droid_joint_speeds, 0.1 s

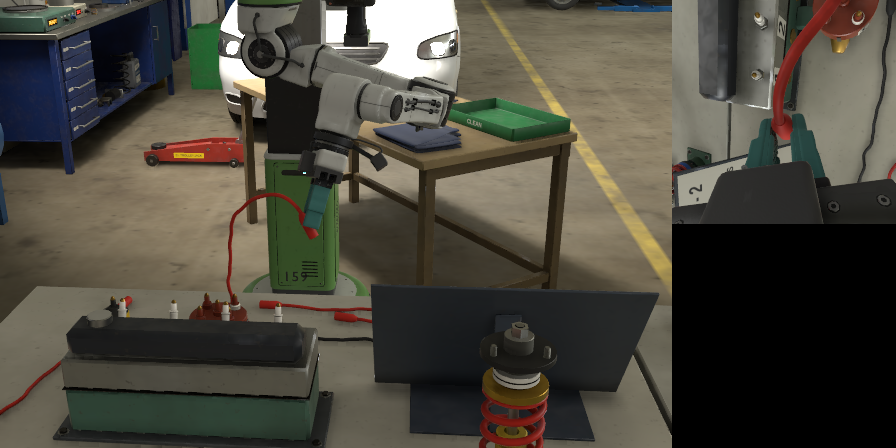R joints -78 75 79 103 -83 -78 54, 811 142 1065, 37 -25 -90, -91 -28 -30, 17. Torso joints 482. Base. Camera 2138 318 1578, -93 -9 -36, -9 100 -1

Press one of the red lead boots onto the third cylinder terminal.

[0.25, -0.26, 0.07, 0.09, 0.11, 0.43, -0.46, 1.00, 0.011, 0.000, 0.000, 0.00]
